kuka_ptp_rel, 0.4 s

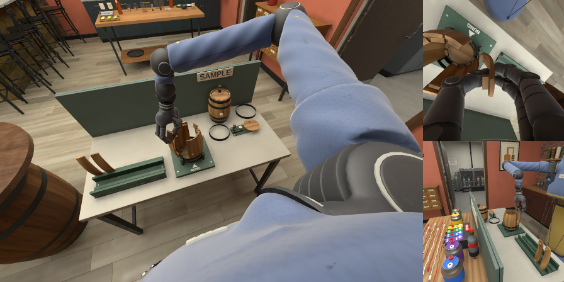R joints 96 39 -104 115 -69 6 57, 660 -105 282, -6 19 -98, -32 93 20, 3, tips 0 -17 176, 15 9 178, -15 9 177. Torso joints 879. Base. Camera 124 -42 888, 54 -31 -79, -50 -87 0

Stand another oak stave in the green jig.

PTP_REL {A1 -2.90, A2 1.59, A3 -1.36, A4 -2.16, A5 1.52, A6 -2.33, A7 -3.79}
GRIP(0.6)
SET_torso({t1 4.3})
SET_base({forward 0.0, left 0.0, turn_left 0.04})
